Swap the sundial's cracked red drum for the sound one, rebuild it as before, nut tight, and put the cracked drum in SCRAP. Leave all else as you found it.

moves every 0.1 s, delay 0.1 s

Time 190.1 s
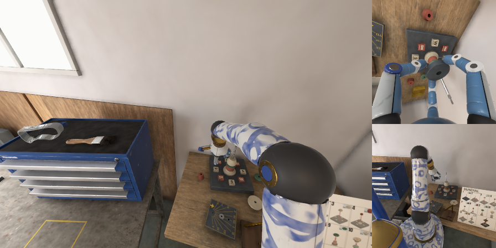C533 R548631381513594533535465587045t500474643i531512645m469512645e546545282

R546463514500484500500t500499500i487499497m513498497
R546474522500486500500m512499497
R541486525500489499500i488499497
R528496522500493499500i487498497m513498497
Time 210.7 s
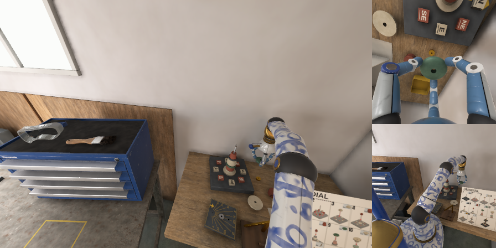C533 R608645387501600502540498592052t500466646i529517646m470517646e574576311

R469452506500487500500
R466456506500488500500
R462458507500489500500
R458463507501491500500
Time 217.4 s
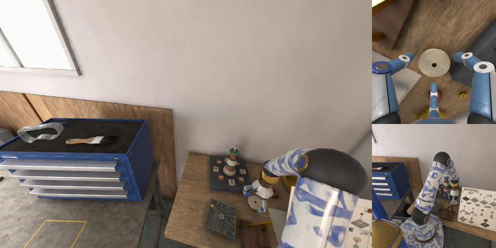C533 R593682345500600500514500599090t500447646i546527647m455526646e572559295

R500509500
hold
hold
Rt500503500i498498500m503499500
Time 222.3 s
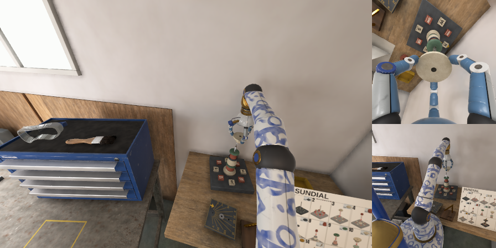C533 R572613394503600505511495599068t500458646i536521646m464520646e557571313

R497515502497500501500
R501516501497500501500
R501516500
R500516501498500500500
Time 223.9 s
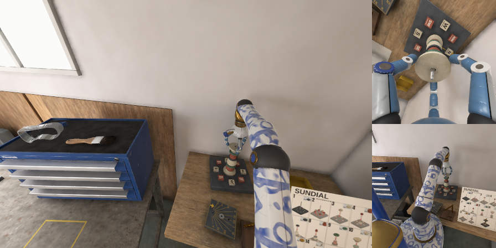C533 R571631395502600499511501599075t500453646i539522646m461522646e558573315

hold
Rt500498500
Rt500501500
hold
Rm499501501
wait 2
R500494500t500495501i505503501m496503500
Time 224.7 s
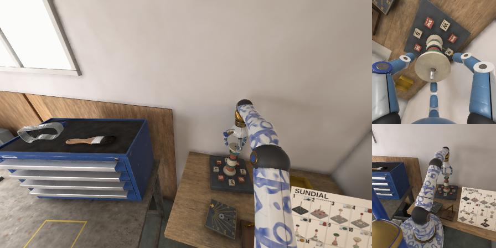C533 R571631395502600499511501599086t500449646i544525646m455525647e558573315

R500487500t500489501i509506501m491505500
R499484499t500489500i510506500m490506499
R500486499m493504500
R500492500
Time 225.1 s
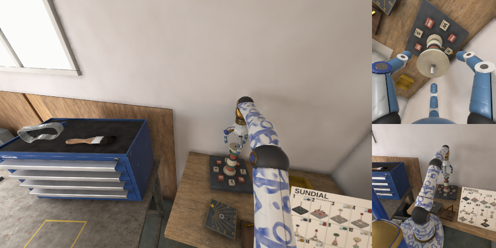C533 R571626395502600499511500599106t500439647i552530647m447530647e558574316

hold
hold
hold
hold
R498493495499502500500
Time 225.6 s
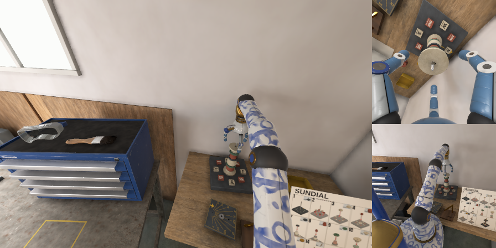C533 R571625395502600499511501599110t500437646i554531646m445531647e558574316

R495487487500506500500
R488490471500513500500e499460467
R482497455500521500500e495448451
R479508446501527500500e488451446
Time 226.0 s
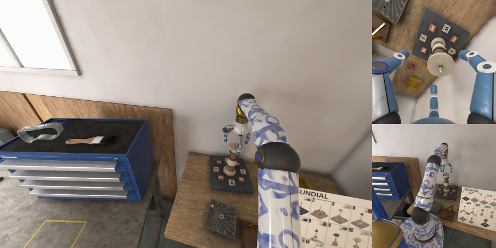C533 R566622384502600499530501596110t500437646i554531646m445531647e556560303

R478518444500532501500e485461449
R479527445500536501500
R480532449500538501500
R480538452500540501500
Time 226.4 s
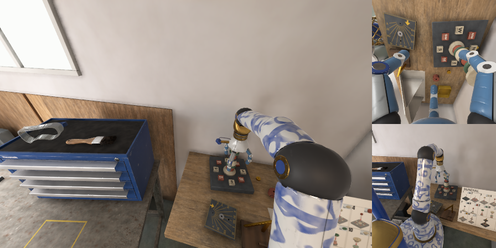C533 R557632361500600500573500568110t500437646i554531646m445531647e550546283

R482541454499541501500
R483545457499541501500
R484548460500540500500
R485550464500538500500
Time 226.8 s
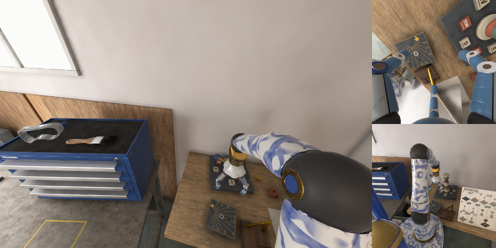C533 R550652343500600500599500514110t500437646i554531646m445531647e546542276

R486551467500534500500
R488551471500530500500
R490548475500525500500
R493537482500516500500
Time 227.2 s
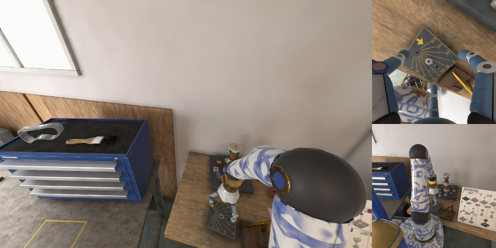C533 R544673330500600500595500469110t500437646i554531646m445531647e544545282

R495524489500509500500
R498511495
R500503498
hold
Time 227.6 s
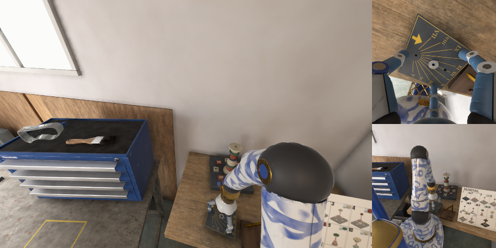C533 R543680327500600500592500462110t500437646i554531646m445531647e543547286

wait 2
Rt500497500i502501500m498501500
Rt500485498i513508498m487508498
Rt500470492i528516492m472516492
Rt500461484i535521485m465520484
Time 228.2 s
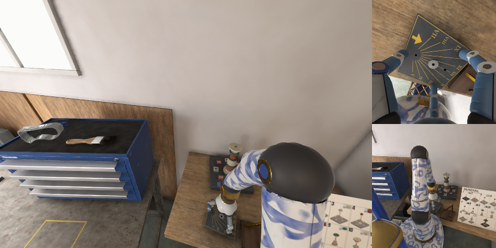C533 R543680327500600500593500462126t500429646i561535646m439535646e543547286

Rt500470484i529517483m471517483
Rt500482487
Rt500490492
hold
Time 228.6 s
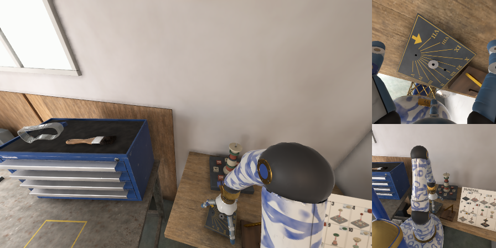C533 R543680327500600500593500462142t500396632i592554631m406554630e543547286

hold
R500508500501501500500t500503502i497498502m503498502
R501517500501501499500t500509507i495497503m509495506
R501520499t500511509i495497503m510494507
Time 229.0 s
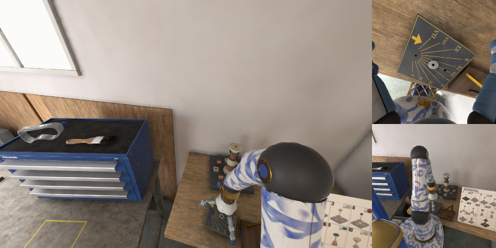C533 R543682327500600501592500461142t500392628i591553632m407554630e542548289

R501518499t500504503i495497503m505497503
R500511500t500505504i495497504m504497503
Rt500505504i495497504m504497504
R500500500t500504503i497498503
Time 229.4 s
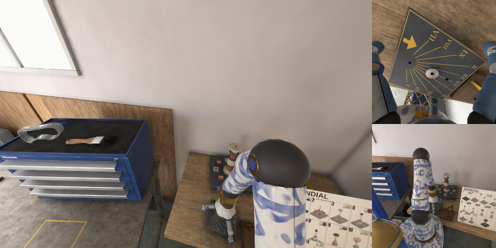C533 R544688327501600501592500461142t500401635i585549636m415549636e542551293

Rt500504503i497498503m504498503
Rt500504503i497498503m505498504
Rt500504503i496498503m505498504
Rt500504503i496497503m504498503
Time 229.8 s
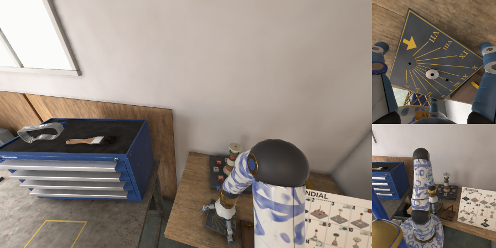C533 R544688327501600501592500461142t500406639i581547640m419547640e542551293

Rt500504503i496497503m501499500
Rt500504503i501500500
Rt500504503i501501500
Rt500504502m500501500
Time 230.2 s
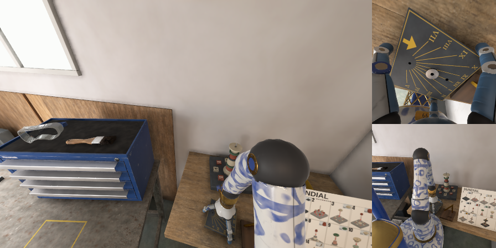C533 R544688327501600501592500461142t500411643i580546641m420546640e542551293

Rt500505502m499501500
Rt500504502i499500500
hold
hold
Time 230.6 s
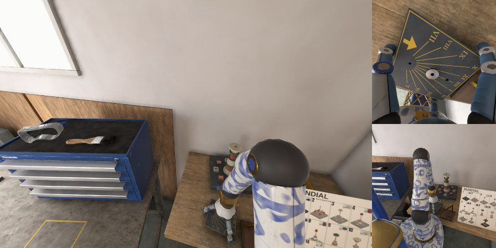C533 R544688327501600501592500461142t500416646i580546641m419547640e542551293

Rt500501501
hold
R499500500t500501501
R498500501t500502500i493496504m508495505
R497500501t500519504i471483510m530483511
R497500501t500537505i450471509m551471510
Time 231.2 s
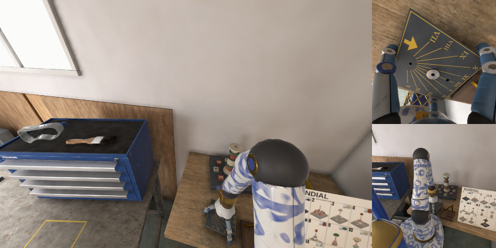C533 R543688327501600501592500461142t500418647i578545642m420546641e542551293

R496500502t500542503i440466504m560466504
R496500502i440468503m560468503
R497500501i440474502m560473502
R498500501i438479501m562479502
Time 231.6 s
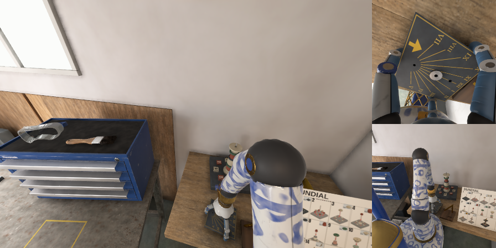C533 R542688328500600501592500461138t500433650i575535644m425535644e541551293

R497500501i439480502m561479502
R497500501t500528500i439480502m561480502
R497500501
hold
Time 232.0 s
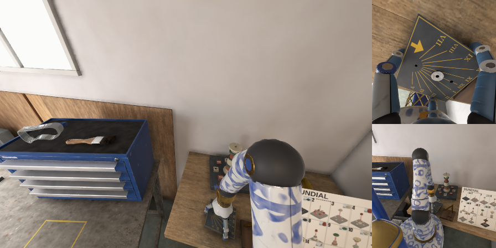C533 R541688328500600501592500461139t500435650i575537644m425537643e540551294

Rt500525500i439479502m562480502
hold
Rt500524501i438480502
hold
R500498500t500523501i437481502m563481502
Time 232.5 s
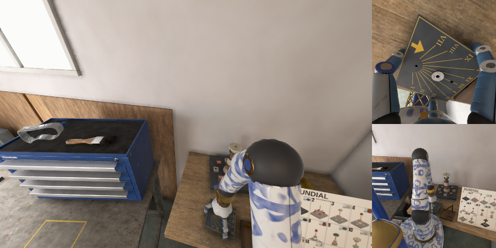C533 R540688328500600501592500461139t500435650i575538643m425538643e540551294

R500493500
R500483501500498500500t500522501i436482502
R502471503500494500500
R504458507500488500500t500521502i436483502m564482502
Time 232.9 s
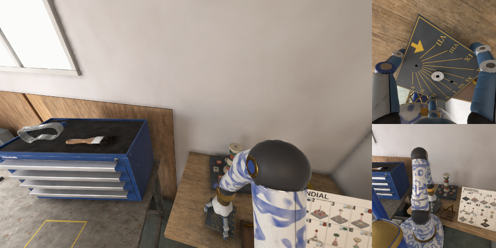C533 R541682329500600501594500465139t500435650i575538643m425538643e541548288

R507448514500481499500t500520501
R510443521500474499500
R513442526500469500500t500519501i435484501m565483501
R515443530500466500500
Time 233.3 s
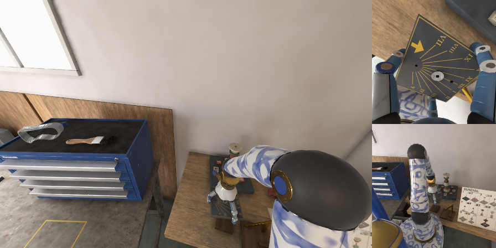C533 R544659337500600501600500501139t500435650i575538643m425538643e544542275

R516445533500464500500t500517501i434485501m565484501
R517448535500462500500
R518451537500461500500t500516501m566485501
R520453540500461500500i434485501
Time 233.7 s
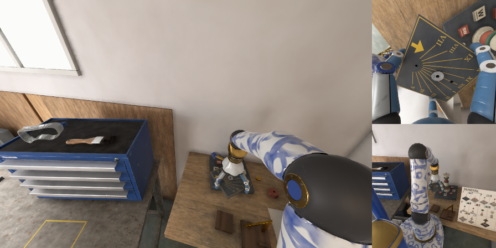C533 R551637352499600501584500554139t500435650i575538643m425538643e546542276

R521456543500462500500t500515501i433486501
R522461546500463500500t500514502m567486501
R523467550501465500500
R525478552501470500500
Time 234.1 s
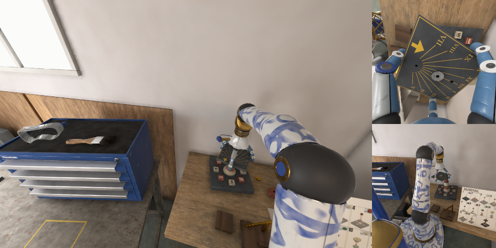C533 R561620371498600500543501590139t500435650i575538643m425538643e552550290

R525491553501474500500t500514501
R522503547501479500500
R515509533502487499500
R508508518502493499500
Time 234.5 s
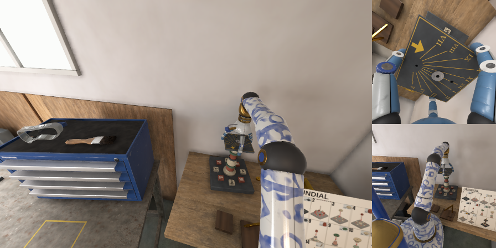C533 R570621389497600499513501599139t500435650i575538643m425538643e558567309

R503503507
hold
R500497500
R500497500501500500500
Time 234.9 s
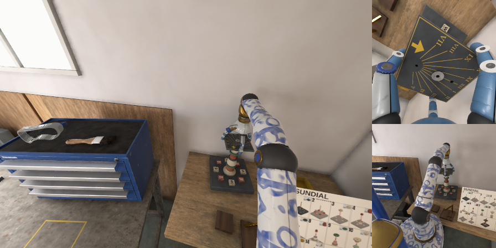C533 R571622392498600500511500599139t500435650i575538643m425538643e559569312

Ri432486500
hold
Rt500513501
hold
R500499500
R499503501499500500500
R499506501
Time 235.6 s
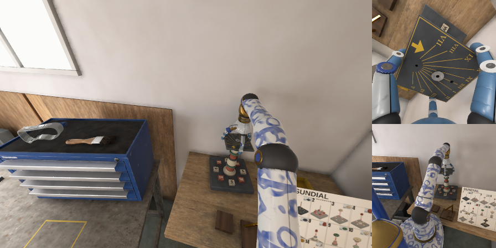C533 R571623392498600501511500599139t500435650i575538643m425538643e559570312

R500506501499500500500
R500504500
R500503500
hold
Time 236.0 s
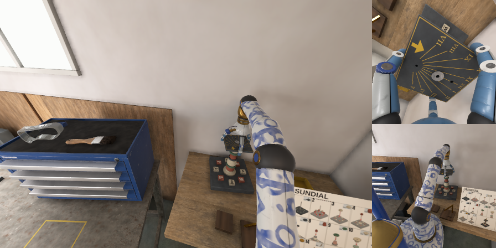C533 R571626392498600499511501599139t500435650i575538643m425538643e559571313

R500499499
hold
hold
R500498500
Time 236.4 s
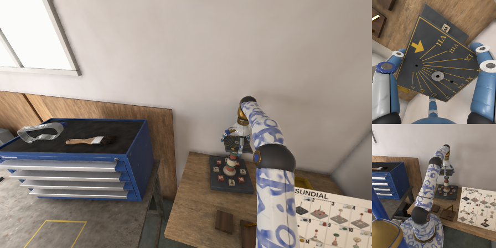C533 R571626392498600499511501599139t500435650i575538643m425538643e559570313

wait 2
Rt501513501
Rt501513501
Rt501513501
Rt501513501m568485500
R500499499t501513501
R500501499t501513501
R500503500t501513501
R500504500
R500504500t501512501
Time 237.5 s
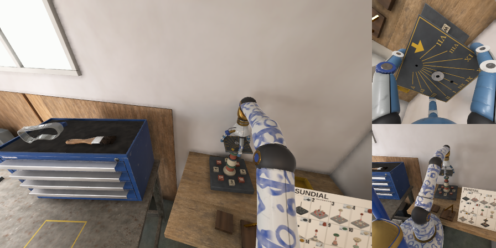C533 R571628392498600499511501599139t500435650i575538643m425538643e559570313

Rt501513501
Rt501513501
Rt501513501
Rt501512501
Rt501512501
Rt501512501
Rt501512501i431486500
Rt501512501
Rt501512501
Rt501512501
R500499499t501512501
R500502499501500500500t501512501
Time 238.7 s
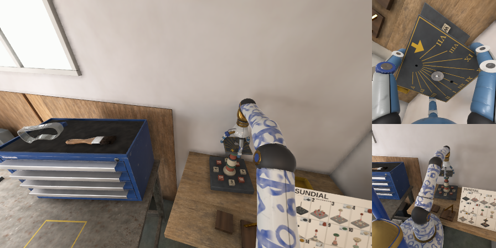C533 R571629392498600499511501599139t500434650i575538643m425538643e559570312

R500504499t501512501
R500505500t501512501
R500504500t501512501
R500501500t501512501
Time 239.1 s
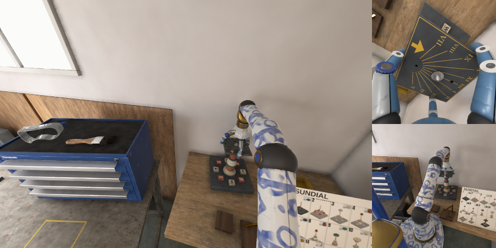C533 R571631392498600500511500599139t500434650i575538643m425538643e559569312

Rt501512501
Rt501512501
Rt501512501
Rt501512501
Rt501512501
Rt501512501
Rt501512501
Rt501512501
Rt501512501
R500501500t501507501i454486507m545485507
Rt500501500i493498503m507498503
Rt500499500i500500501m500500501
Rt500499501i501501501m500502501
Rt500499501i500501501m500501501
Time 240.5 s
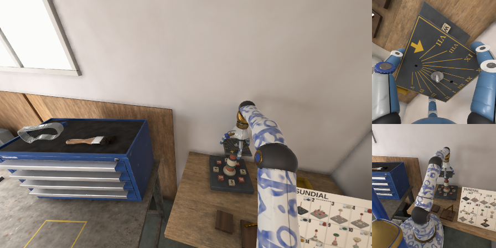C533 R571632393498600500511500599142t500432650i579539643m421539642e559569312

Rt500498501i499501501m501501501
Rt500489498i500503500m500503500
Rt500480492i503507496m497506497
Rt500476488i507510492m493509493
Rt500481489i508510491m493510492
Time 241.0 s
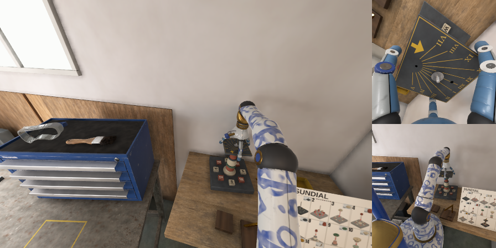C533 R571632392498600500511500599142t500413644i582546640m418545640e559569312

Rt500489493i504505495m496506495
Ri501501499m500501498
Ri498498502m501499501
hold
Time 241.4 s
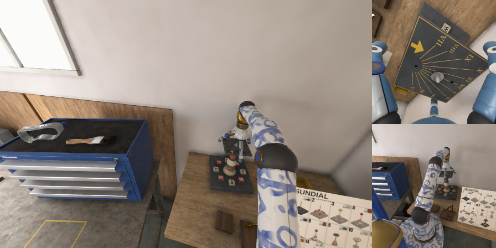C533 R571632392498600500511500599142t500402637i585549636m414550636e559569312

Ri499499501m501499501
R500497500
R500489500
R500482500
R500480500
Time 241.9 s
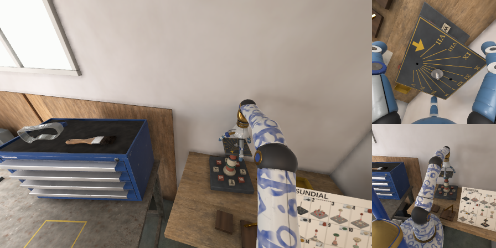C533 R571628392498600500511500599142t500402637i585549636m416549636e559570312

R499484500
R499492500
hold
hold
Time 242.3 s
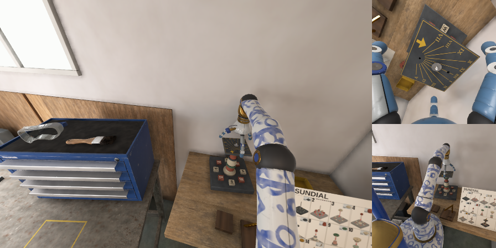C533 R571624393498600500511500599142t500402637i585549636m416549636e559570313

hold
R500499499t500501501i499499501m501499501
Rt500506504i495497504m505497504
Rt500511508i490494508m510494508
Rt500514508i488493509m512493509
Rt500511506i490494507
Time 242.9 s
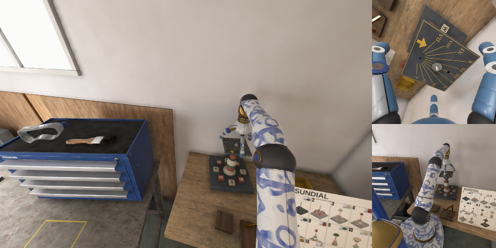C533 R571623392498600500511500599142t500410642i579546641m421545641e559570312

Rt500506503
hold
hold
R501491498t500502500i498499500m503499500
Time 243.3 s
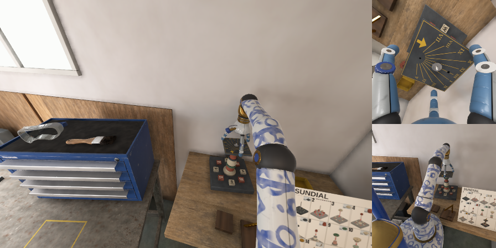C533 R571623392498600500511500599142t500418647i571541646m428541646e559570312

R503482495500501500500t500507500i493496500m507496500
R507476485500502500500t500511500i489494500m511494500
R511474476500503500500t500511500i490494500m511494500
R515478469499504500500t500509500i490494500m510494500e508475473
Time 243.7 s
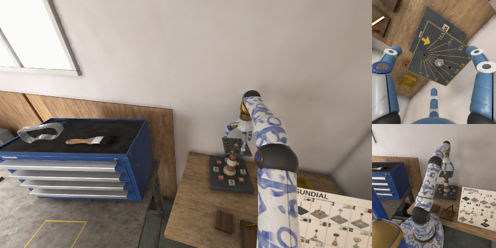C533 R573616388498600500513500599129t500427647i563536647m437536647e559564307

R518483467499504500500t500506500i490494500m510494500
R520489466500505500500t500505500i490494500m510494500
R521494465500505500500t500505500i490494500m510494500
R522499465499505500500t500507500i490494500m510494500
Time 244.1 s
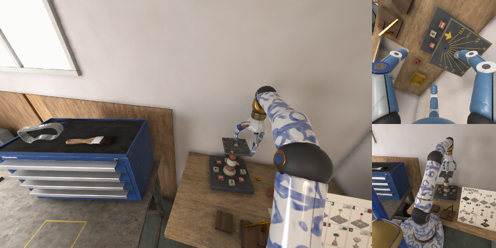C533 R580609374498600501519500598105t500435647i551529647m449529647e562553293

R524504467499505500500t500508499i490494500m511494500
R525511470499505500500t500509499i490494500m510494500
R525516473500506500500t500509500i490494500m510494500
R525522479500506500500t500509500i489494500m510494500
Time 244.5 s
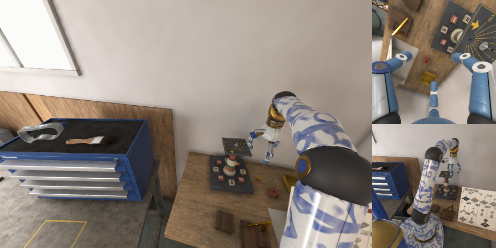C533 R591613360498600500527500596081t500445646i540523647m461523647e562548284

R524526484499506500500t500509500i489494500m510494500
R523531490499506500500t500511500i491495500m509495500
R522534496500506499500t500512500i495497500m504497500
R519536501500506499500t500512500i497498500m503498500
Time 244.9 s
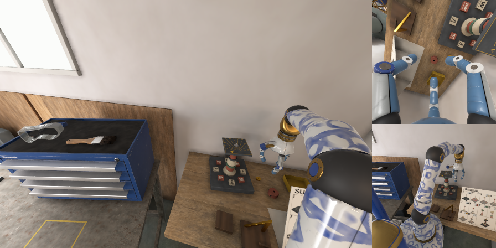C533 R601625354498600500536501593056t500457647i528516647m472516647e566549283

R517536506500506499500i499500500m501500500
R515536510500506500500t500508497i487492495m514492495
R513536513500506500500t500501500i499500500m501500500
R512536516500506499500t500504500i495497499m504498499
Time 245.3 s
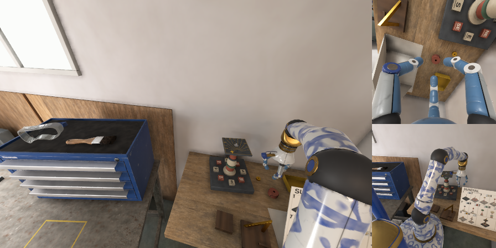C533 R608640357498600500544501590038t500469645i522512645m479512645e571555291

R511535518501505499500t500513497i488493495m512493495
R509534518501505499500t500502501i504502501m496502501
R508534519501505499500
R508534522500505499500
